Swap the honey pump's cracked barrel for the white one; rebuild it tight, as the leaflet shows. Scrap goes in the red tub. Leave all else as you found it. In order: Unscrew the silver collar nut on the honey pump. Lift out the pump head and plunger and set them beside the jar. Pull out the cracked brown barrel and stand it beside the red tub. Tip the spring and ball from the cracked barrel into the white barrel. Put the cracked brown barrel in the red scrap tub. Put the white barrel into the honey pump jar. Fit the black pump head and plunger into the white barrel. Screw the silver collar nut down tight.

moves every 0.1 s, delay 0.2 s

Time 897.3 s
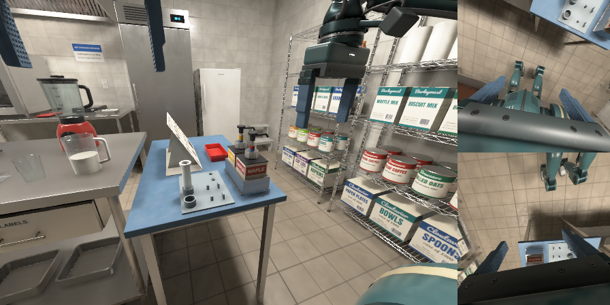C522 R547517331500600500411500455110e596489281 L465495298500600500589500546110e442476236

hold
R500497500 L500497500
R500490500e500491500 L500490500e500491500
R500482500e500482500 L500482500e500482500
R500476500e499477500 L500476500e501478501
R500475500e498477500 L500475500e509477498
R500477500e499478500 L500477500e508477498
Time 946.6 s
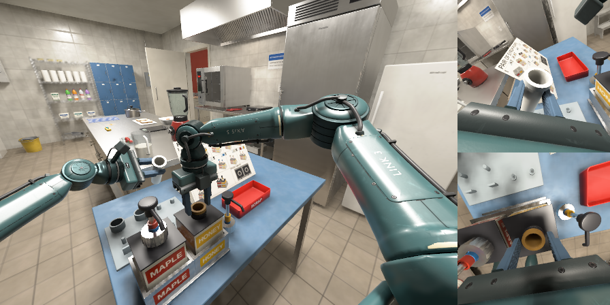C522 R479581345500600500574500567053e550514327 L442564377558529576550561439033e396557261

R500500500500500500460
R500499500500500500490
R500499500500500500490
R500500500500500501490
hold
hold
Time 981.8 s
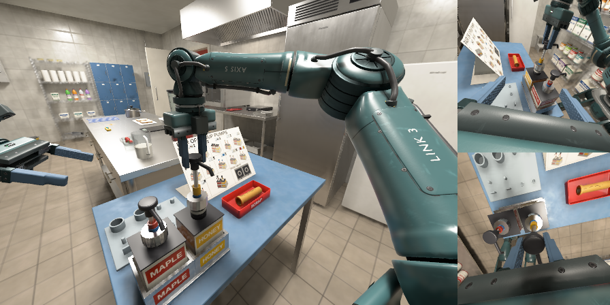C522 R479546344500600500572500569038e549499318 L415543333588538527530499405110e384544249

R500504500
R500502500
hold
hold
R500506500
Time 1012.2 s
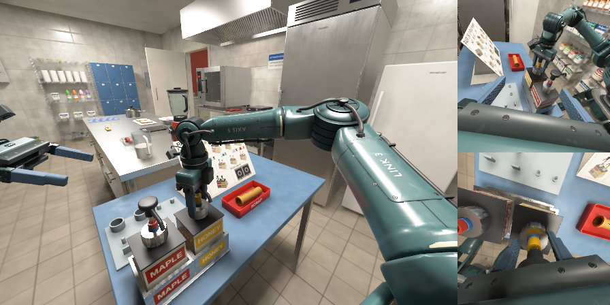C522 R479579344500600500531500595057e551516327 L415543333588538527530499405110e384544249

hold
hold
R500496500500500500504
R500486500
R500474500500501500509
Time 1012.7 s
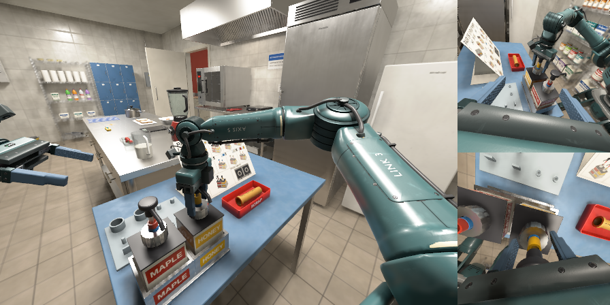C522 R479579344500600500530500595067e551516327 L415544333588538527530499405110e384544249

R501463501500503500500
R502455502500507500514
R504451505500514500500
R506451506500521500519
R508453507500525500500
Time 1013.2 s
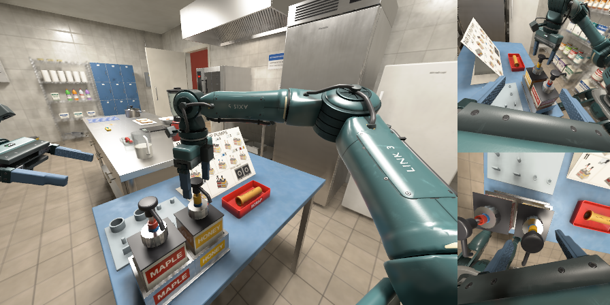C522 R480561345500600500538500593089e552510325 L415543333588538527530499405110e384544249

R508458507500524500511
R506468506500519500500
R504479503500512499500
R502490502
R501498501500501500500
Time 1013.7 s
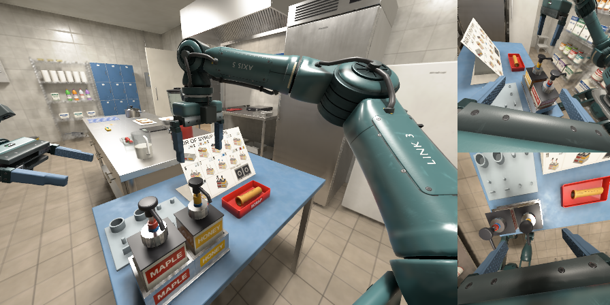C522 R483540349499600500570501571110e551502320 L415543333588538527530499405110e384544249

R500501500
R500501500500500500500
hold
hold
hold
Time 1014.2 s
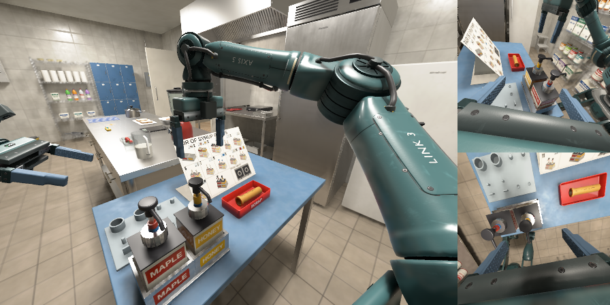C522 R483538349500600500572500570110e550501319 L415543333588538527530499405110e384544249

hold
hold
hold
hold
hold
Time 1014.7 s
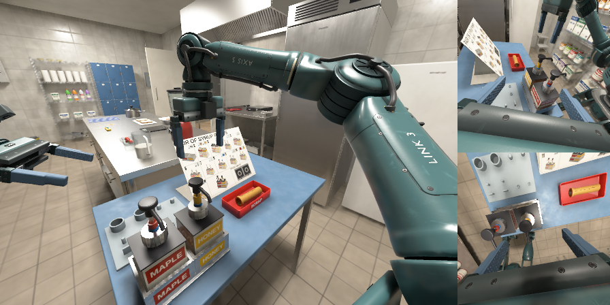C522 R483538349500600500572500570110e550501319 L415544333588538527530499405110e384544249

done
